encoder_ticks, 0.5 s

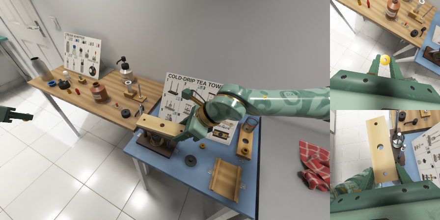R joints 87 48 -96 125 -126 61 1, 410 -76 263, 23 49 -84, 91 -42 1, 58. L joints 45 84 -46 99 -111 60 -17, 499 485 284, 55 -13 -82, -23 -97 0, 26. Torso joints 405. Base. Head -4 45. Camera 125 -5 664, 70 -5 -71, -7 -100 0
3038,2591,959,3475,612,2737,2054,58,2561,3001,1528,3171,781,2734,1860,26,405,0,0,2048,2004,2566

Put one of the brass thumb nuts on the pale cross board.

3067,2548,987,3454,596,2787,2122,47,2561,3001,1528,3171,783,2733,1860,17,405,0,0,2048,2006,2566
